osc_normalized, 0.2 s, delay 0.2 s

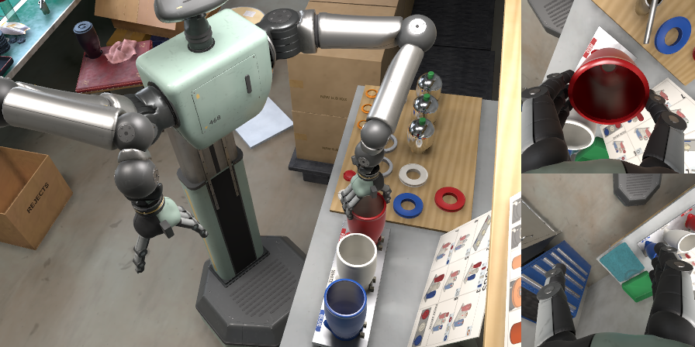R 383 -351 1368, -1 0 -100, 0 100 0, 126, tips 0 -75 145, 23 74 147, 0 74 147, -23 74 147. L 417 220 1005, -1 0 -100, 42 91 -1, 106, tips 0 63 145, 23 -55 147, 0 -60 147, -23 -57 147. Base. Camera 1048 -481 2300, -56 32 -76, 62 78 -12

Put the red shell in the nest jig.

[0.000, 0.000, 0.000, 0.000, 0.000, 0.000, -1.00, 0.000, 0.000, 0.000, 0.000, 0.000, 0.000, 0.000, 0.000, 0.000, 0.000, 0.000, 0.000, -0.004, 0.002, -0.033, 0.000, 0.000, 0.000, -0.44, 0.000, 0.000, 0.000, 0.000, 0.000, 0.000, 0.000, 0.000, 0.000, 0.000, 0.000, 0.000, 0.000, 0.000, 0.000]
